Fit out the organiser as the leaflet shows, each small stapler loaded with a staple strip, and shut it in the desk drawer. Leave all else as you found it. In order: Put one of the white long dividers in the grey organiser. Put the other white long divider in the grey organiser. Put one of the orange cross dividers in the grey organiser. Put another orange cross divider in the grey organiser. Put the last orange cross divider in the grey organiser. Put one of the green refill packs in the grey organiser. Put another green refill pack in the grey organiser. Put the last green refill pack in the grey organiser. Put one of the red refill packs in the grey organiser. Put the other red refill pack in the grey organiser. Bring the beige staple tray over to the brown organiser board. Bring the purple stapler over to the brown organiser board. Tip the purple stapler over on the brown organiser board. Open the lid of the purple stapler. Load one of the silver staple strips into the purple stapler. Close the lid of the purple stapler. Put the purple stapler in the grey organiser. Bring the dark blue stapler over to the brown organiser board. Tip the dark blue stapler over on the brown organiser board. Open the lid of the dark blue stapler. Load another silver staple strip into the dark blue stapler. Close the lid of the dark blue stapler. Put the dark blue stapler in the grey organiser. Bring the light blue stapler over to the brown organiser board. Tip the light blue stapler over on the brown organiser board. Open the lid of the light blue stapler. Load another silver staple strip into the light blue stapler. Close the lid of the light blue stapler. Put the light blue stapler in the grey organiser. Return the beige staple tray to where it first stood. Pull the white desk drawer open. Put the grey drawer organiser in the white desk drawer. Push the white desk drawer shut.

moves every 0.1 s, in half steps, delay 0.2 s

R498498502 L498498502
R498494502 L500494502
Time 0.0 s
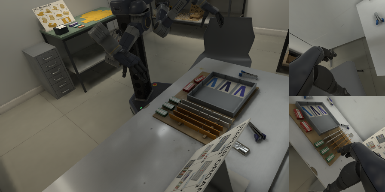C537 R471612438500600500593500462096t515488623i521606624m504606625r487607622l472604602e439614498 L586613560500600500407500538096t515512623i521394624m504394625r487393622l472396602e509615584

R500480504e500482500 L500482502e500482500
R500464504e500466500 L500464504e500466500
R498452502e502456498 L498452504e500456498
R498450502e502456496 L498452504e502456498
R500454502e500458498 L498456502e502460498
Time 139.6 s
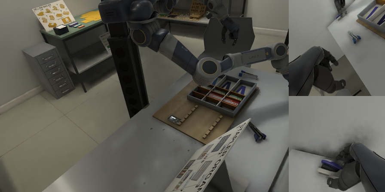C537 R650652424528594520558500419035t515512625i515581626m506544574r490540566l478539560e542604415 L603629524500600500434500575026t515482625i515425625m506456574r490460566l479461560e557561615

R498502500i500495500
Rt500505500i500494500
Rt500504500i500494500
Rt500504500i500494500
Rt500501499i500498499
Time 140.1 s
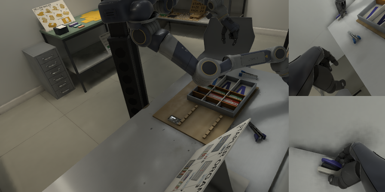C537 R649654423528594520558500419023t515520625i515573626m506544574r490540566l478539560e542605416 L603629524500600500434500575026t515482625i515425625m506456574r490460566l479461560e557561615

Rt500504499i500496499m500500498r500500498l501500499
R498496500m500500497l501500498
R498478500t500505499i500496499m500500497r500500497l501500497
R498456500m500500497r500501498e504480488
R494432502e504472482
R486416502500496500500
R468430506496482502500
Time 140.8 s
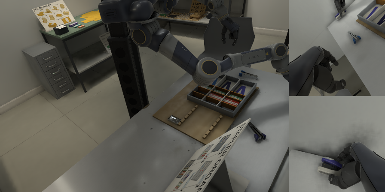C537 R649648424528594520558500419022t515521624i515572625m506544570r490540563l479539557e543602413 L603629524500600500434500575026t515482625i515425625m506456574r490460566l479461560e557561615

R446454511492468504500
R426476517488460504500e445514453
R416486519486454504500e435516451
R412490521488450504500e433514455
R410492521488448506500e433512459
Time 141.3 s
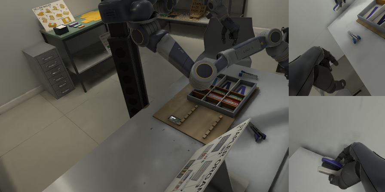C537 R638634426522596519574496432022t515521624i515572625m507544570r490541563l479539557e535602404 L603629524500600500434500575026t515482625i515425625m506456574r490460566l479461560e557561615

R410492521486448506500e436508465
R410492523486450506500e440502469
R410492523488450504500e440498471
R408492523488450506500e442494473
R408490523486450506500e446490477
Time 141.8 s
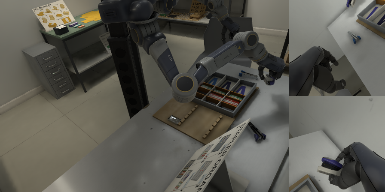C537 R611631432509599513598494479022t515521624i515572625m507544570r490541563l479539557e513605392 L603629524500600500434500575026t515482625i515425625m506456574r490460566l479461560e557561615

R410490523486448504500e448488479
R410492523488448506500e450486481
R416492523488454506500e456486485
R448494515492472504500
R482498504498490502500
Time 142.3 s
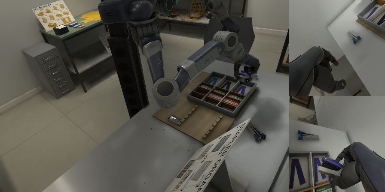C537 R588629437502600503597497523022t515521624i515572625m507544570r490541563l479539557e500603387 L603629524500600500434500575026t515482625i515425625m506456574r490460566l479461560e558561615

hold
hold
hold
hold
R498498502
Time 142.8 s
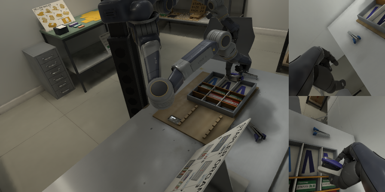C537 R582629439500600500594500535022t515521624i515572625m507544570r490541563l479539557e497601386 L603629524500600500434500575026t515482625i515425625m506456574r490460566l479461560e558561615

hold
R498500502
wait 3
B498499497
B492497487
B484494472
B476490459
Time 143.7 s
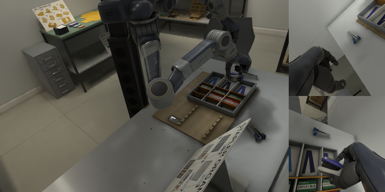C537 R581629438500600500594500534022t515521624i515572625m507544570r490541563l479539557e493601385 L603629523500600500434500575026t515482625i515425625m506456574r490460566l479461560e558561613

B469488448
B463486439
B460486432
B458485429
B458485430
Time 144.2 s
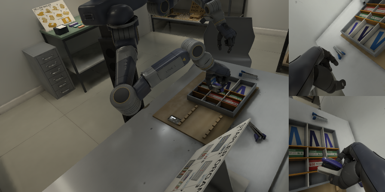C537 R548629419500600500599500516022t515521624i515572625m507544570r490541563l479539557e448601384 L586629498500600500450500587026t515482625i515425625m506456574r490460566l479461560e559561594

B460486433
B464487439
B469489448
B476491459
B484494472
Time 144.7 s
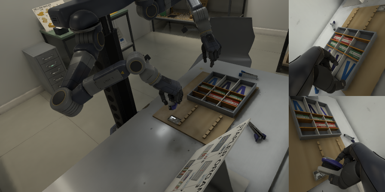C537 R499629404500600500600500490022t515521624i515572625m507544570r490541563l479539557e397602395 L556629471500600500474500596026t515482625i515425625m506456574r490460566l479461560e555561571

B493497487
hold
hold
hold
hold
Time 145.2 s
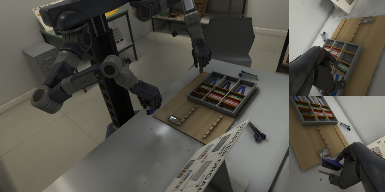C537 R486629402500600500599500483022t515521624i515572625m507544570r490541563l479539557e387602399 L547629465500600500480500598026t515482625i515425625m506456574r490460566l479461560e554561566

hold
hold
hold
R528510530510476502500
R559520557518452506500
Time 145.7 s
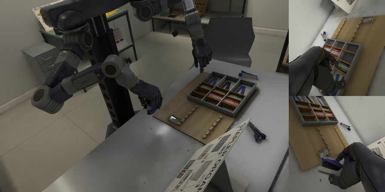C537 R486629402500600500599500483022t515521624i515572625m507544570r490541563l479539557e387601399 L548629465500600500480500598026t515482625i515425625m506456574r490460566l479461560e554561567

R571522565522446506500
R569522565522446506500
R567524567522444506500e602500489
R567524567522444506500e610500499
R567524563522446504500e616500511
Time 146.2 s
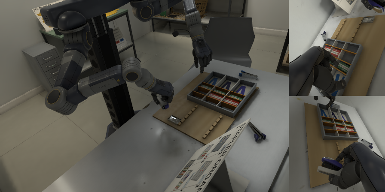C537 R502635418491598516596505528022t515521624i515572625m507544570r490541563l479539557e411602394 L548629465500600500480500598026t515482625i515425625m506456574r490460566l479461560e554561566

R561528559520450504500e612500521
R538530540512468502500e576504519
R516530518506488500500
R502530504
R496528500
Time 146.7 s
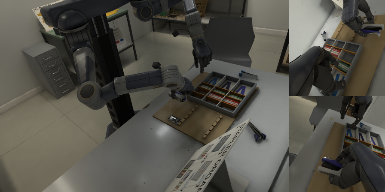C537 R517643433477594526576500565022t515521624i515572625m507544570r490541563l479539557e434603398 L548629465500600500480500598026t515482625i515425625m506456574r490460566l479461560e554561567

R496518498
hold
hold
hold
hold
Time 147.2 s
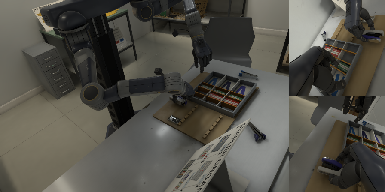C537 R517648433478594526576500565022t515521624i515572625m507544570r490541563l479539557e434605399 L548629465500600500480500598026t515482625i515425625m506456574r490460566l479461560e554561567

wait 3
R498498500
hold
hold
R498510500
R496520500
R496518502
R498510502t500503500r500500499l500500499
R498504502t500501500i500499500
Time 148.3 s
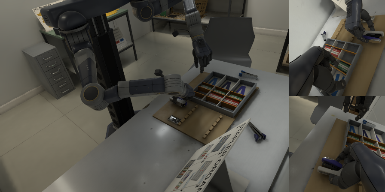C537 R517650433478594526576500565022t515521624i515572625m507544570r490541563l479539557e433606400 L548629465500600500480500598026t515482625i515425625m506456574r490460566l479461560e554561567

R498500500t500499500i500501500r500500501l500500501
Rt500498500i500502500r500500501l500500501
Rt500497500i500503500
hold
Rt500498500m500500502r500500501l501500501
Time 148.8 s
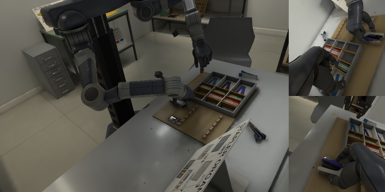C537 R517651433478594526576500565026t514518624i515575625m506544570r490540563l478539557e433607400 L548629465500600500480500598026t515482625i515425625m506456574r490460566l479461560e554561567

Ri500501500m500500503r500500502
R498496502m500500503r500500502l500500502
R500474502m500500502r500500502
R500456502496498498500m500500502e506476488
R500466508484494486500e496480488
R502488512474490474500e484494492
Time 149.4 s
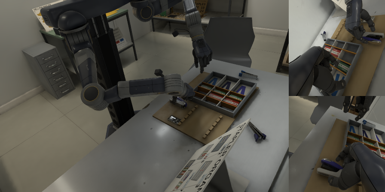C537 R517647433478594525576500566028t514517624i515576625m506544573r490540566l478539559e434604399 L548629465500600500480500598026t515482625i515425625m506456574r490460566l479461560e554561567

R504502516470488470500e480504496
R504508514470488472500e482506498
R502506508482492482500e488504498
hold
R498498500
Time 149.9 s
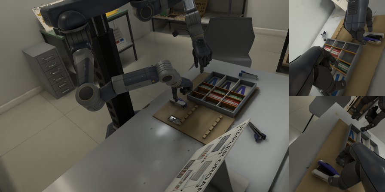C537 R519647435499600500569500572028t514517624i515576625m506544574r490540566l478539559e429604397 L548629465500600500480500598026t515482625i515425625m506456574r490460566l479461560e554561567

R498498500500500500500
R498500502 Lt500496499i500503500
R496508502 Lt500495499i500502500r500500499l500500499
R494516500500502498500 Lt500493499i500504500m500500497r500500497l500500498
R494512496 Lt500501500i499500500m499500500r501500500l500501500
R492506494t501499500 Lt500497500i500504500m500500499r500500499l501500500
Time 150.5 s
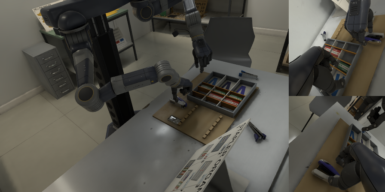C537 R519648435501600500569500572028t514517624i515576625m506544574r490540566l478539559e428605397 L548629465500600500480500598020t515477624i515428625m506456573r490460565l479461559e554561567

R490506492 Lt500502500i500499500m500500502r500500502l500500501
R488508490 Lt500497500i500504500m501500500r499500500
R488508490 Lt500502500i499500500m500500501r500500501
R488508492
R490508494 Li500499500
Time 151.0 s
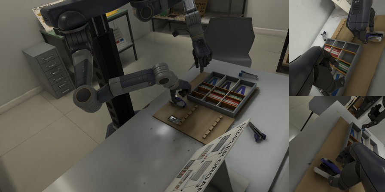C537 R517649433501600500570500572029t515516624i515576625m506544574r490540566l478539559e426606397 L548629465500600500480500598018t515476624i515430625m507457574r490460566l478461559e554561567

R492508494 Li500499500
R490508494
R490508494
R488506492t501503500
R486500490t500501500i500496500
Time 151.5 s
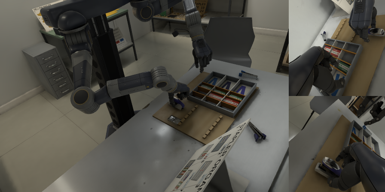C537 R515651431501600500569500572030t515515624i515576625m506544574r490540566l478539559e423607398 L548629465500600500480500598021t515478624i515429625m506457574r490460566l478461559e554561567

R486470498496500494500
R482444506488500486500t500501500i501499500e474482486 L492500496500504500500
R470460516476500472500t500505500i501498500m500500499r500500499e448496495 L468508474502522504500
R460488524466498460500t500503500i500498500m499500500r500500501 L443516449502540508500
R456500529461498454500t500505500 L433520437502548510500
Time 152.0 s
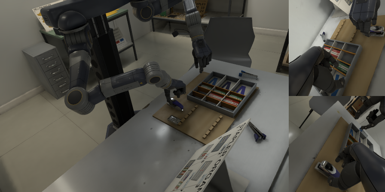C537 R510644431512599490569499572026t515518624i515573625m506544574r490540566l478539559e415606396 L545630462498600501488499599021t515478624i515429625m506457574r490460566l478461559e555562564

R456502529461498452500i500497500m500500499r500500499 L433520435504550510500
R456504531461496452500i500499500m500500501r500500499 L433518437504548510500
R460502528463496456500t500503500i500497500m501500500 L433518439502548512500e507544410
R476498518476498472500t499500500i500501500m500500501r500500501 L433520441502548512500e499542406
R492500508492500490500 L433520437502548510500e489544396
